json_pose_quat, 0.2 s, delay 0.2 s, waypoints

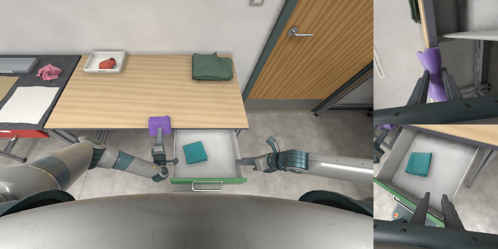R 341 -276 861, 26 41 -87, 33 -89 -32, 30. L 542 158 795, 99 9 -14, -14 -2 -99, 32. Base. Head 0 60. Camera 120 -2 1609, 50 0 -87, 0 -100 0
{"right": {"position": [0.341, -0.276, 0.861], "rotation": [0.192, -0.957, -0.142, -0.164], "gripper": 0.030}, "left": {"position": [0.542, 0.158, 0.795], "rotation": [0.484, -0.560, 0.508, -0.441], "gripper": 0.032}, "base": [0.000, 0.000, 0.000], "head": [0.001, 1.045]}

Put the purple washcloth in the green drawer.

{"right": {"position": [0.342, -0.276, 0.860], "rotation": [0.192, -0.958, -0.141, -0.160]}, "left": {"position": [0.544, 0.158, 0.804], "rotation": [0.485, -0.559, 0.507, -0.442], "gripper": 0.013}, "base": [0.000, 0.000, -0.001], "head": [0.001, 1.038]}
